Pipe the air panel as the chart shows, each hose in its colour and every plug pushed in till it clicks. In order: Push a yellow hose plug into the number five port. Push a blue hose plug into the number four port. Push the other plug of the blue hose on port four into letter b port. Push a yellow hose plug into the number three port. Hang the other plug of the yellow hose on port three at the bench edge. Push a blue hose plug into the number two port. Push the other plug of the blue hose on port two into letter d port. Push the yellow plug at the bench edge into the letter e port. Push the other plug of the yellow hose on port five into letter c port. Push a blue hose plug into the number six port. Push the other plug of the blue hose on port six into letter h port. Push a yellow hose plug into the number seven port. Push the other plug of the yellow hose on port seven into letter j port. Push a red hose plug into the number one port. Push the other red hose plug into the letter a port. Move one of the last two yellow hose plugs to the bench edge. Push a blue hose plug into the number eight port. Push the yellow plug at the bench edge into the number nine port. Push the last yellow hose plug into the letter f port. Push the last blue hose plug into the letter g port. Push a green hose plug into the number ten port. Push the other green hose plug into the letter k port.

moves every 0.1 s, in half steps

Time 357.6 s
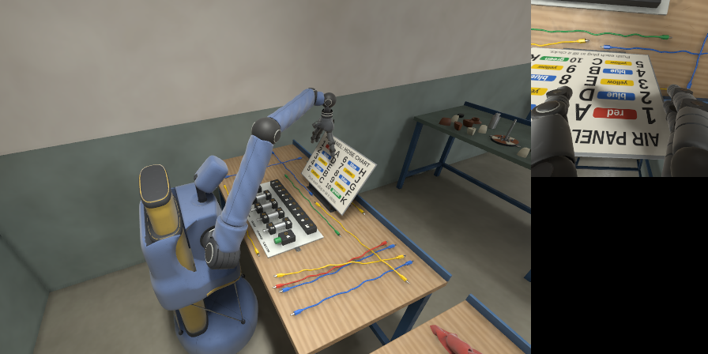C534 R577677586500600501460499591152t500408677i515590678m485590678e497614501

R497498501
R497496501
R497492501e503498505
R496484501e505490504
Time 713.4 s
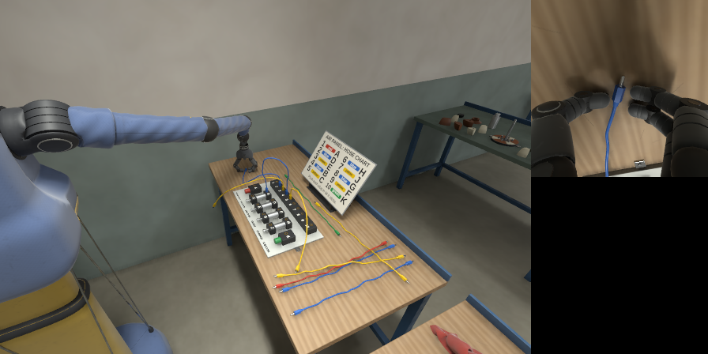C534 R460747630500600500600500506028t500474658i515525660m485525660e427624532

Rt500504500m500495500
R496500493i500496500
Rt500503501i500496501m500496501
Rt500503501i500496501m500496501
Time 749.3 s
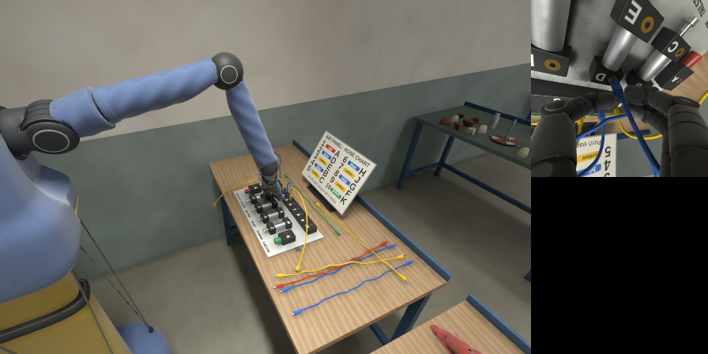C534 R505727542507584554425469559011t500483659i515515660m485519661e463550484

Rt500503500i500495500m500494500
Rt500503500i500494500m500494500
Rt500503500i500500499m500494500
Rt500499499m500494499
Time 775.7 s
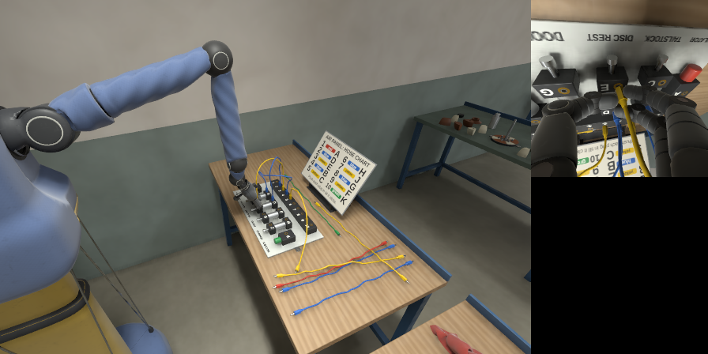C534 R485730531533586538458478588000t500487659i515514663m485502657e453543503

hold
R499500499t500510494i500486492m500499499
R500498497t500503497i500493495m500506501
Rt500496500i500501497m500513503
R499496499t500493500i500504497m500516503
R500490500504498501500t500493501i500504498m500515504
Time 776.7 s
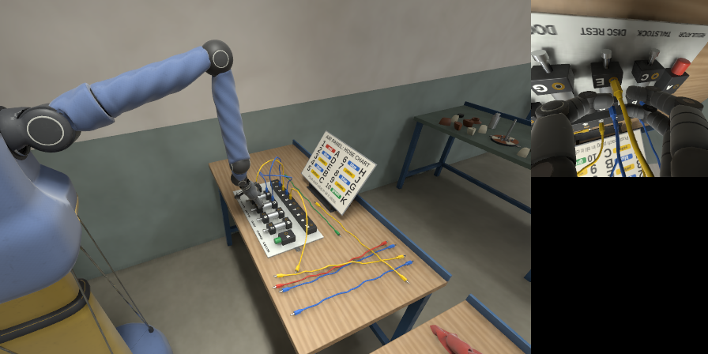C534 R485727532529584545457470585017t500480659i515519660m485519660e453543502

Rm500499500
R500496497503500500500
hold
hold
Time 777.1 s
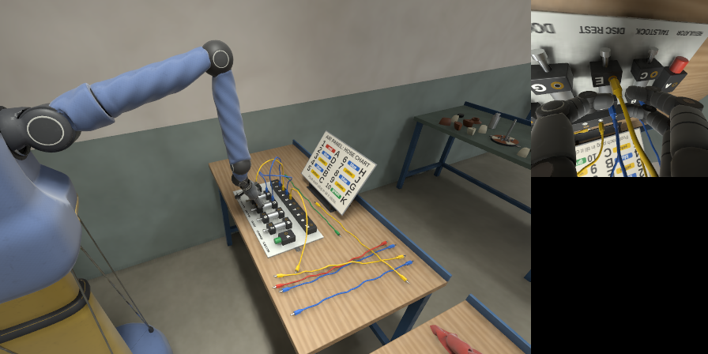C534 R486727532529584546457468585017t500480659i515519660m485519660e453543502

Rt500504500i500496500m500496500
Rt500505500i500495500m500495500
Rm500495500
Rt500504500i500495500m500495500
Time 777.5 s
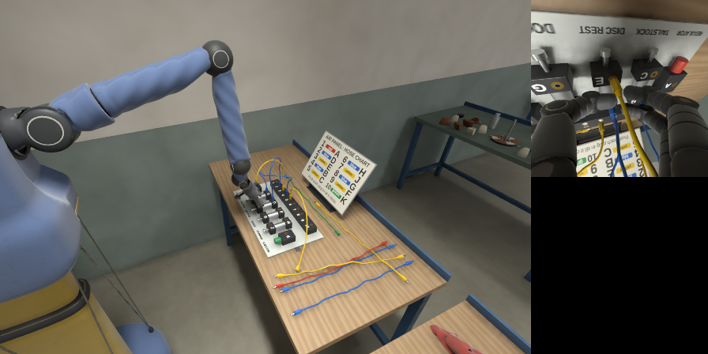C534 R486727532529584546457468585007t500484659i515514660m485514660e454543502

Rt500503500i500495500m500495500
Rt500504500i500495500m500495500
Rt500498500i500501500m500495500
Rm500495500
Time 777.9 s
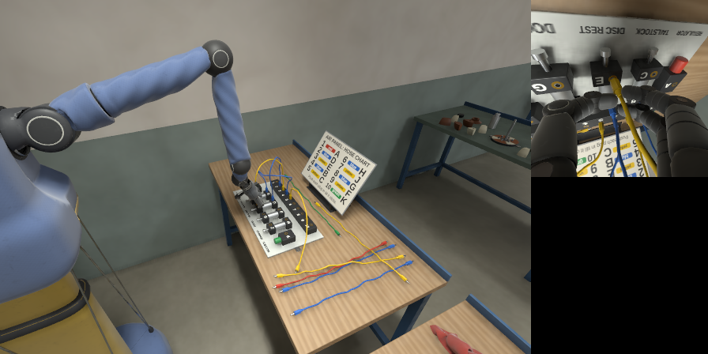C534 R486727532529584546457468585002t500485659i515512660m485508660e453543502

Rm500495500
Rt500501500i500499500m500500499
Rt500510495i500492496m500495496
Rt500517490i500486493m500490493
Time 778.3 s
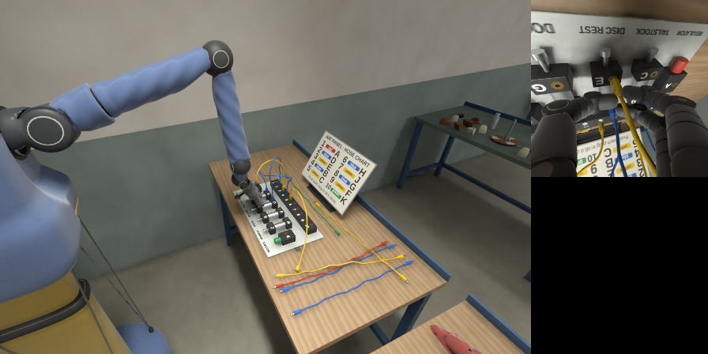C534 R486727532529584546457468585000t500488658i515512660m485503658e454543502

Rt500518488i500484491m500487492
Rt500518488i500483491m500489494
Rt500518488i500482490m500488493
hold
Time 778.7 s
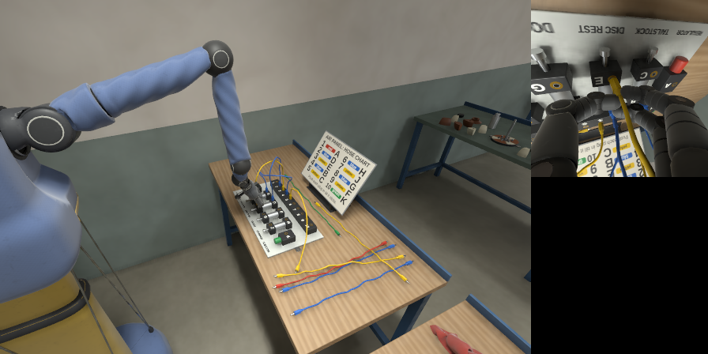C534 R486727533529584546457468585000t500492656i515510659m485500656e454543502

hold
Ri500481489m500488493
hold
R499502493t500518487
R501506490
R501514490
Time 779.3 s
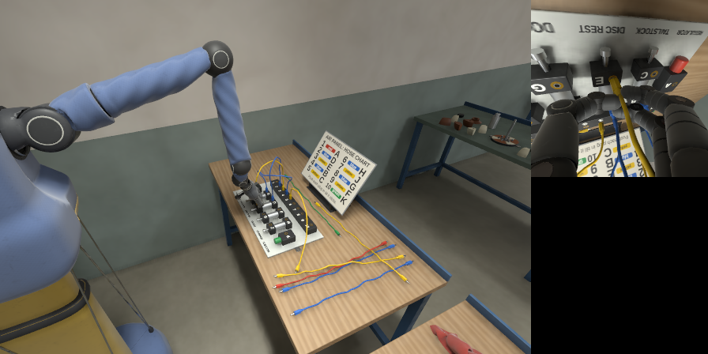C534 R486727532529584547457468584000t500492656i515511659m485499656e454543502

R500520492
R501526493t500517488
R500532494i500480490
R500532494
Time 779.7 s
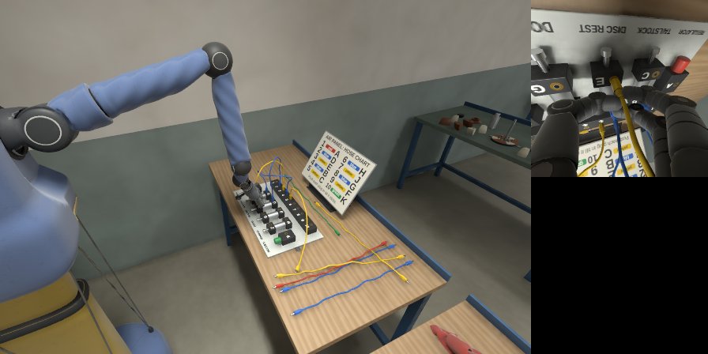C534 R486728532529584547457468584000t500494654i515512658m485500656e454545502

Rt500516490
hold
hold
hold
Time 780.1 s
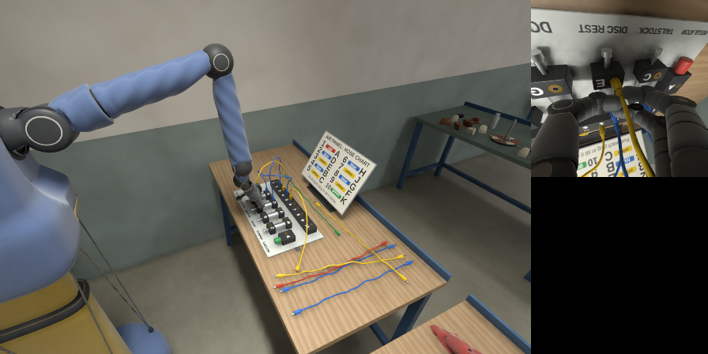C534 R487729533528584546458468585000t500494655i515512658m485500656e454546502

hold
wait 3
R497506494
R499496496
R500494497
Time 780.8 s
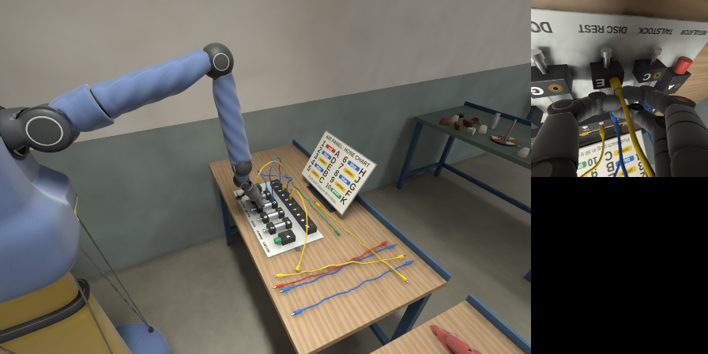C534 R487729533528584546458468585000t500493656i515511659m485500656e454545502

R500492497
hold
R499496496
R499502496i500481489
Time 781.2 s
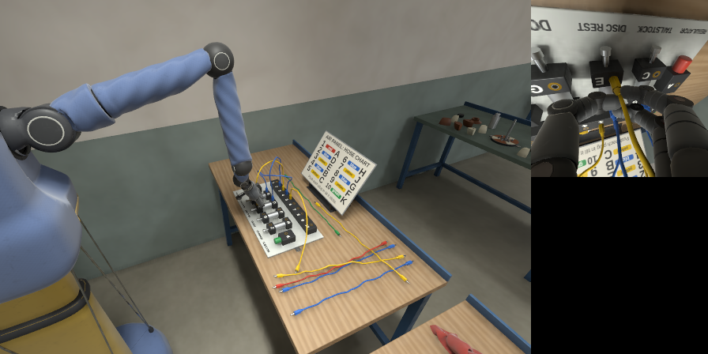C534 R487729533529584546458468585000t500493656i515509659m485500657e454544502

R499510496
hold
hold
hold
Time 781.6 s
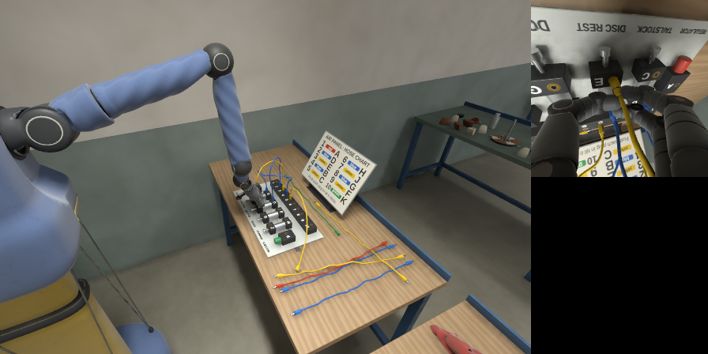C534 R487729533529584547457468585000t500493656i515509659m485500657e454545502

R500508494
Ri500482490
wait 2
Rt500514490i500485492m500490494
Rt500501497i500497497m500504499
Rt500485504i500511501m500519503
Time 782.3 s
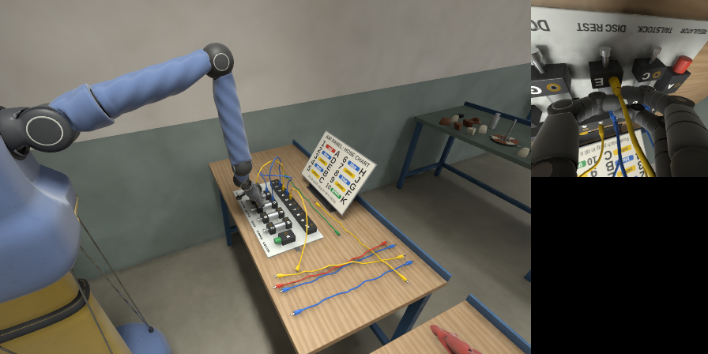C534 R487729533529584546458468585000t500493655i515511658m485502656e454545502

Rt500481503i500515502
Rt500479504i500515503m500520504
Rt500489501i500509501
Rt500497500i500503500
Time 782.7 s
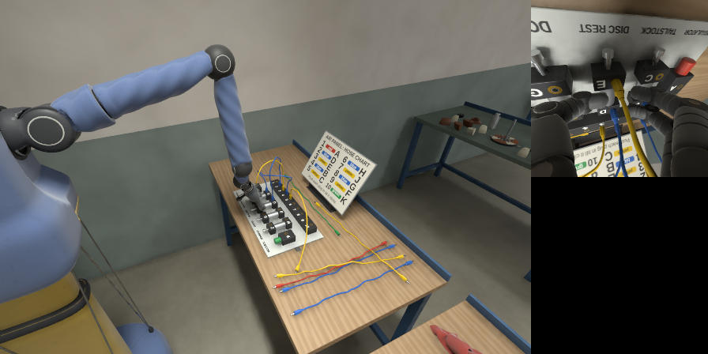C534 R487730533529584546457468585031t500472659i515526660m485524660e455546502

Rt500501500
Rt500502500i500499500
hold
hold
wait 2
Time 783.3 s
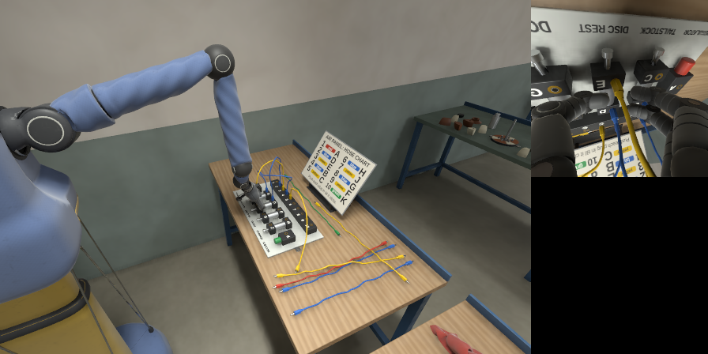C534 R487730533529584546457468585029t500473659i515525660m485525661e455546502

hold
R493490496
R484480493
R473462490
R465444487
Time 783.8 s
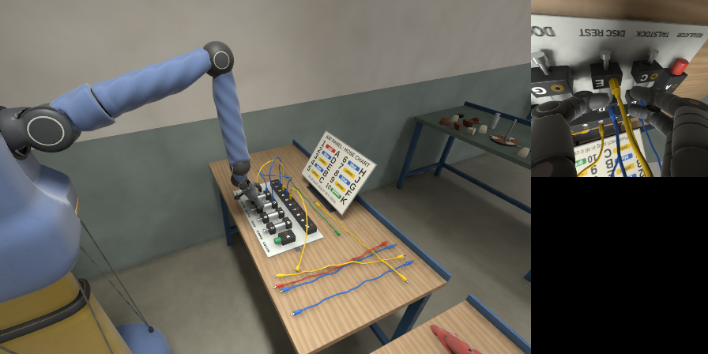C534 R484727532529584546457468585029t500473659i515525660m485525661e453542502

R463424486497500503500
R467404487492500506500e459408510
R476392490484500510500e442388516
R483390494476500516500
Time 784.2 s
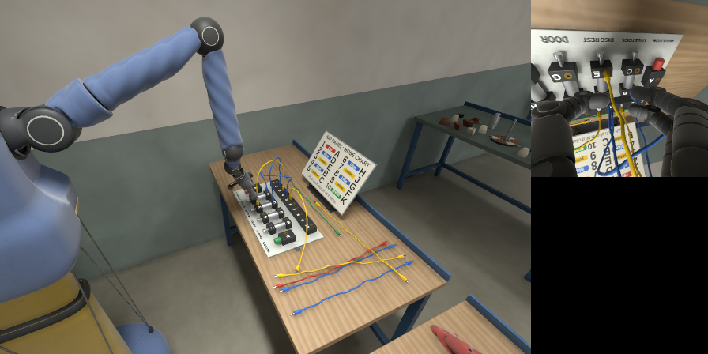C534 R477709529527587542458471586029t500473659i515525660m485525661e445522504

R492394497467500521500
R497394500462500524500e419398518
R501394501460500525500e421416523
R503394503462500524500e426434523
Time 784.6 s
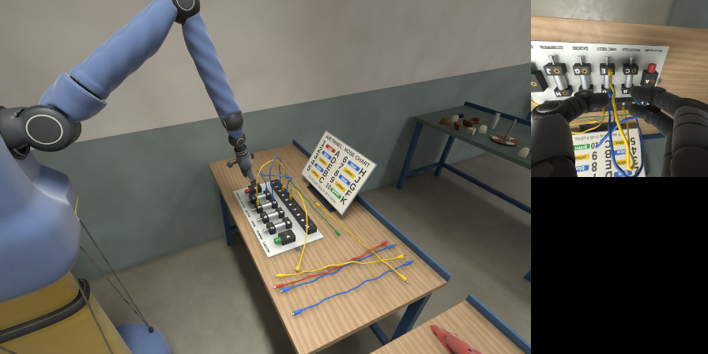C534 R476688529513597520461487591029t500474659i515525660m485525661e428499507

R504400504467500521500e441452517
R506412503475500517500e456466513
R506430500483500511500e473478507
R504446499490500507500e486486503
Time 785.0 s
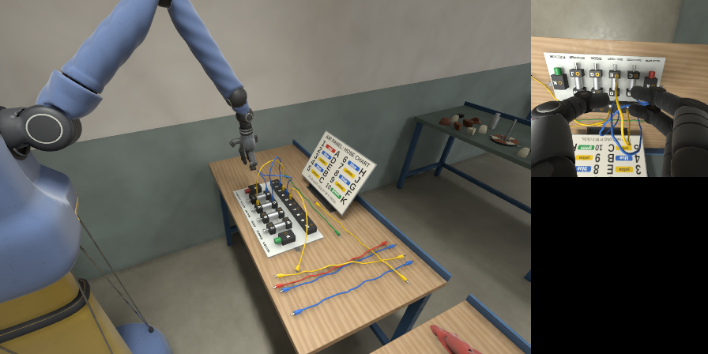C534 R476670529502600502462499592029t500474659i515525660m485525661e416488508

R501466496
hold
hold
R499498499
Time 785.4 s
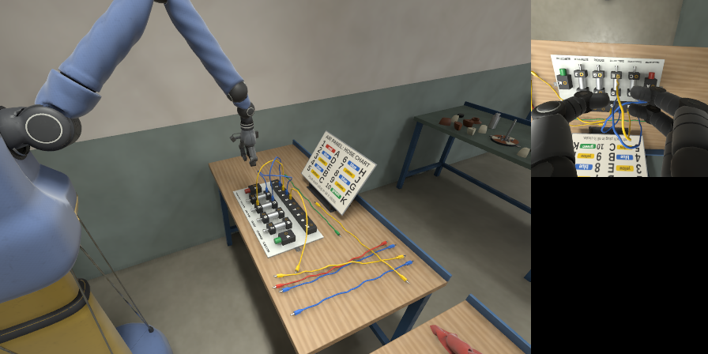C534 R477666529500600500462500592029t500474659i515525660m485525661e414486508

hold
R504496490
R514494475
R527504453500494500500
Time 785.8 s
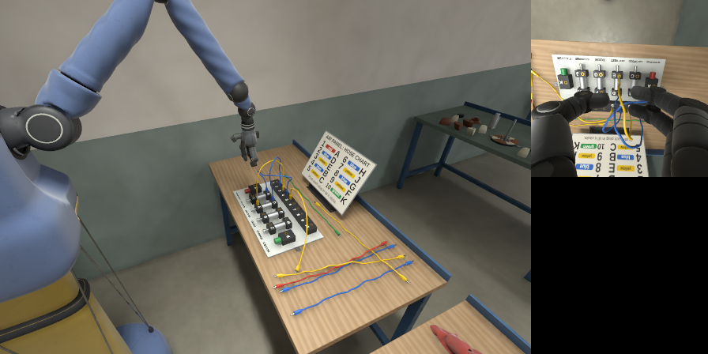C534 R478666528500600500462500592029t500474659i515525660m485525661e415486507

R540522432500488500500e540536497
R551542415500482500500e554554500
R561556402500476500500e564570501
R565564395500470500500e572580501
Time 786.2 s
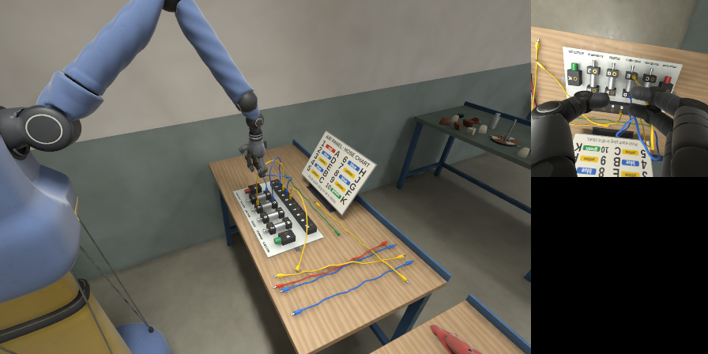C534 R488674512500600500451500587029t500474659i515525660m485525661e423494506

R566568394501466499500e574588500
R562568395501464499500e574594497
R562570395501462499500e572600493
R562570395499462499500e571606492
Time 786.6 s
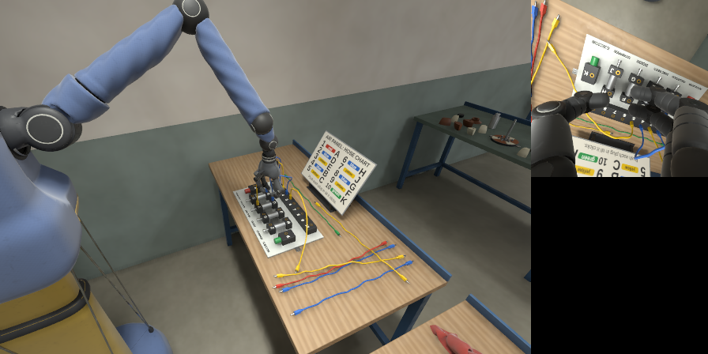C534 R502689491499600500430499571029t500474659i515525660m485525661e437511506

R562572398499462499500e569612487
R564574400500462497500e566618484
R561574400501464499500e565628480
R561576400501466499500
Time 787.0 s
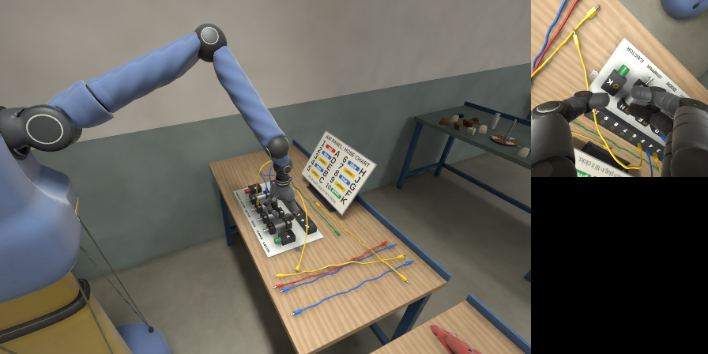C534 R516705470499600500413499550029t500474659i515525660m485525661e450534503

R562578401500468497500
R557574407500474497500
R548564421500482497500
R535550442501488499500
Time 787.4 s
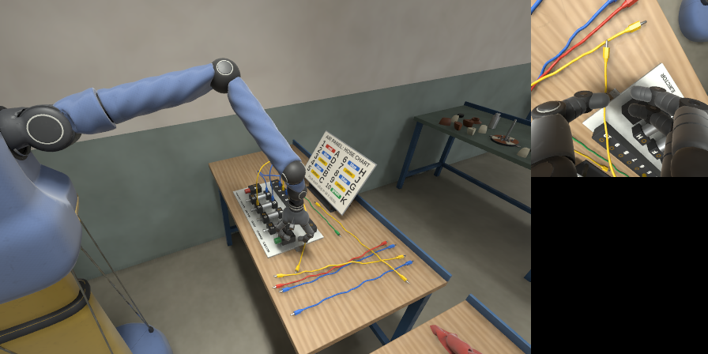C534 R527719453499600500406499533029t500474659i515525660m485525661e460559497

R524536459
R513522476500498497500
hold
hold
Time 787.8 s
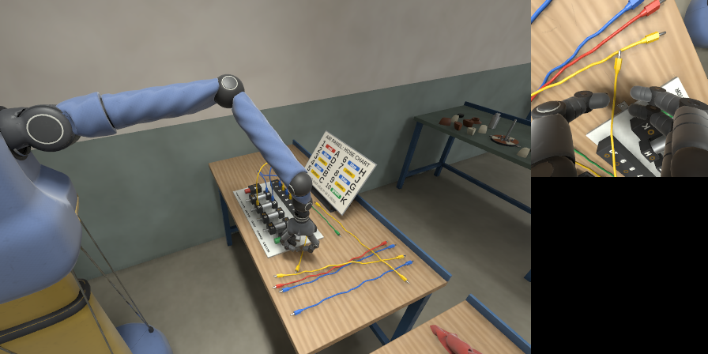C534 R531727445499600500404500529029t500474659i515525660m485525661e462569494

hold
R499498501
hold
hold
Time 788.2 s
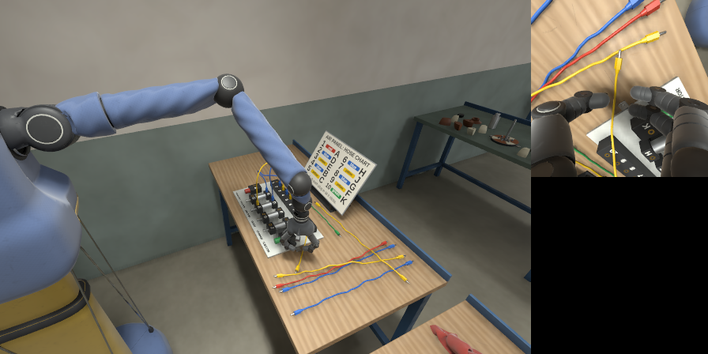C534 R532727445500600500404500529029t500474659i515525660m485525661e462569494

hold
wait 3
R496496501
hold
hold
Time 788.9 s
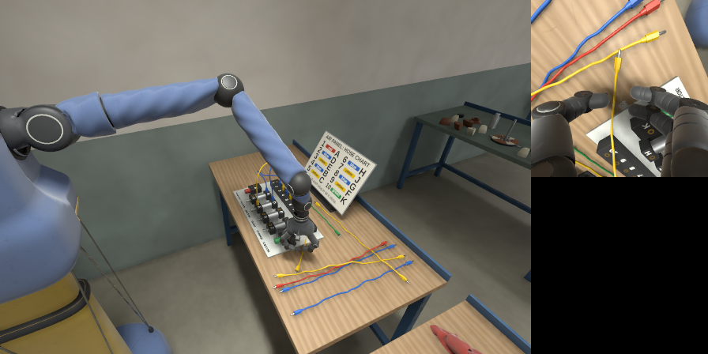C534 R531727445500600500404500529029t500474659i515525660m485525661e462568495

hold
R494508489
R493524476500502500500
R493540465501508499500
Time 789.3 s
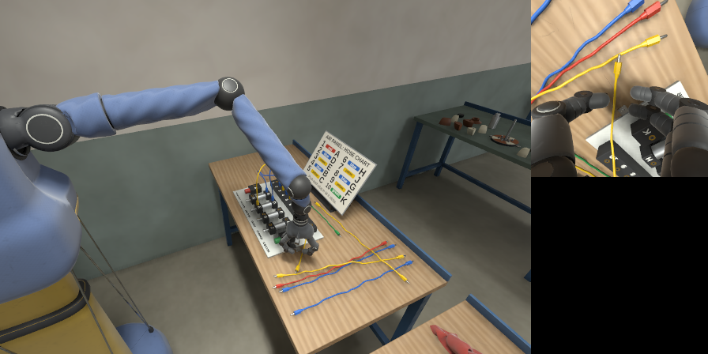C534 R531730442500600500405500531029t500474659i515525660m485525661e462571494

R493550462501514499500
R492558469501514499500
R492560477500512500500
R494548489500508500500
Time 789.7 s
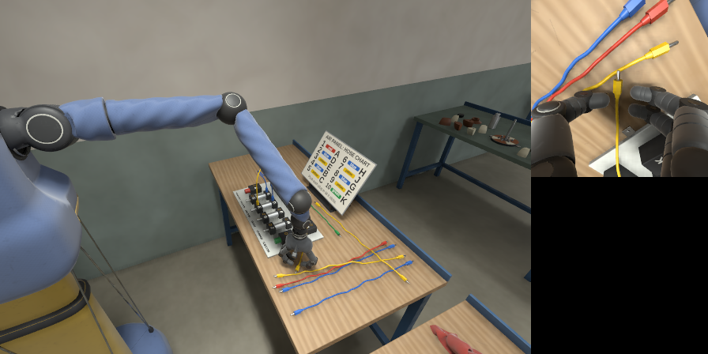C534 R530741437500600500408500539029t500474659i515525660m485525661e464584490

R499532496
R500518500
R497510500
R494504500
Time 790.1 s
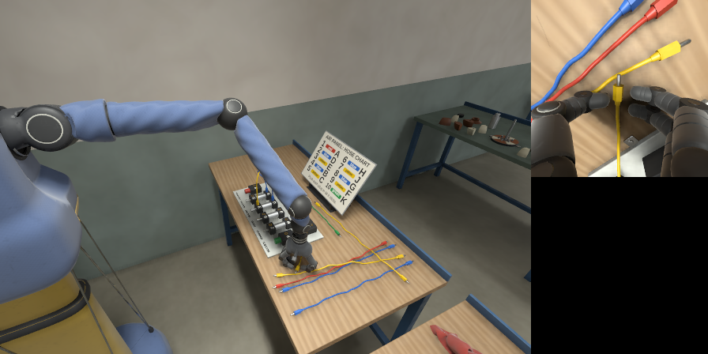C534 R530747436500600500408500540029t500474659i515525660m485525660e464589489

hold
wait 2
R499500499
R499502499
hold
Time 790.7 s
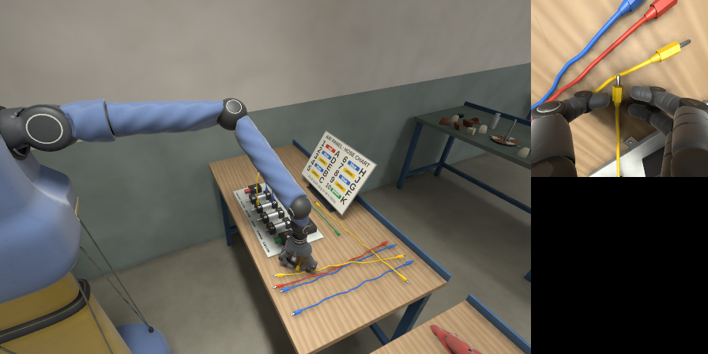C534 R530747436500600500408500540029t500474659i515525660m485525660e464589488

R497502500
hold
hold
Rt500505500i500495500m500495500
